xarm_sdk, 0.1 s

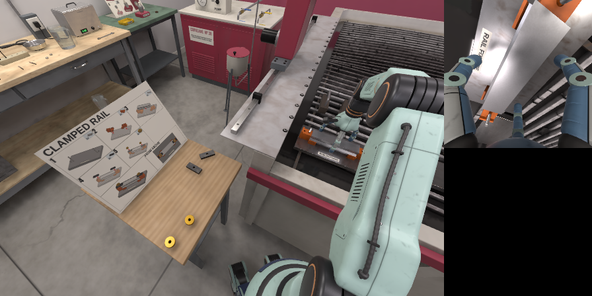R 452 -421 908, -2 -2 -100, 74 -68 0, 129, tips 0 -73 147, 63 36 148, -63 36 147. Base. Head -12 52. Camera 47 194 1512, 60 -13 -79, -21 -98 0
arm.set_servo_cartesian([452.3, -421.0, 908.4, 179.9, 1.8, 47.4])
arm.set_gripper_position(772)
arm.move_thumb(0.0, -72.7, 147.1)
arm.move_index(63.0, 36.2, 147.6)
arm.move_middle(-62.7, 36.0, 147.3)
base.move(0.0, 0.0, 0.0)
head.move(-12.0, 51.9)

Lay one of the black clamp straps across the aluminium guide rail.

arm.set_servo_cartesian([451.9, -417.9, 949.4, 179.9, 1.8, 47.4])
arm.set_gripper_position(693)
arm.move_thumb(0.0, -65.7, 146.1)
arm.move_index(55.0, 31.2, 146.6)
arm.move_middle(-53.7, 31.0, 146.3)
base.move(-0.1, 0.0, 0.0)
head.move(-12.0, 51.8)
